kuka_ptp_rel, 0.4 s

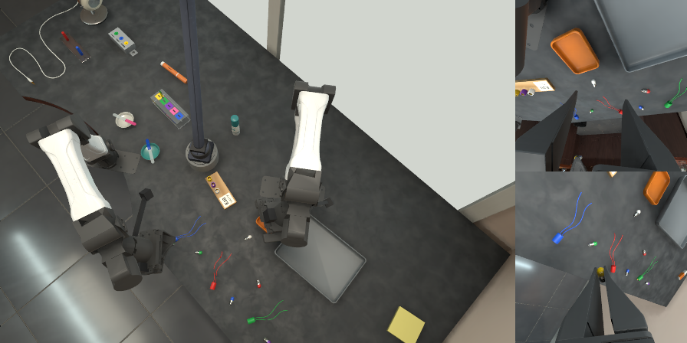R joints 39 18 83 64 65 29, 294 4 947, -8 47 -88, -21 85 48, 9. L joints -2 -36 130 77 69 -68, 200 281 916, 17 -35 -92, 93 38 2, 60. Camera 430 252 1896, -35 -6 -93, -18 98 0

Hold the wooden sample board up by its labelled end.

R: PTP_REL {A1 -12.99, A2 -7.32, A3 2.87, A4 4.07, A5 -11.39, A6 8.66}
R: GRIP(6.5)
L: PTP_REL {A1 23.32, A2 -3.65, A3 4.12, A4 0.90, A5 -0.27, A6 -3.94}
